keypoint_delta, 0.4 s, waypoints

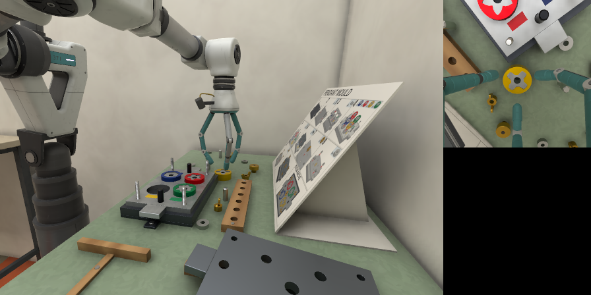R 8 196 605, 1 100 0, -21 0 98, 60, tips 0 -37 199, 31 18 199, -31 18 199. Base. Camera 1066, 0 24 97, 100 -2 0

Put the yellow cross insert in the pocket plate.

R501529499499501495498501507t500498500i503502500m497502500 B500500500
